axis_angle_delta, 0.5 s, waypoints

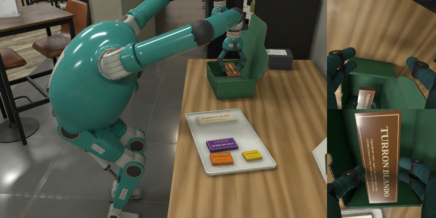R 580 -23 883, 0 -2 -100, 100 4 0, 49, tips 0 -34 145, 12 32 146, -12 32 146. L 574 225 956, 7 -5 -100, 98 21 6, 78, tips 0 48 146, 12 -47 147, -12 -47 147. Base. Camera 250 -1407 1487, 1 86 -50, 100 -3 -3

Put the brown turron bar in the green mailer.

right position: 0.0 1.4 -8.2; rotation: 0.00 -1.00 0.01 0.7; gripper: 3.4; thumb: 0.0 2.3 -0.6; index: 0.0 -1.9 -0.4; middle: 0.0 -1.9 -0.4
left position: 0.0 0.0 0.0; gripper: 7.9; thumb: 0.0 0.0 0.0; middle: 0.0 0.0 0.0
base: 0.0 0.0 0.0
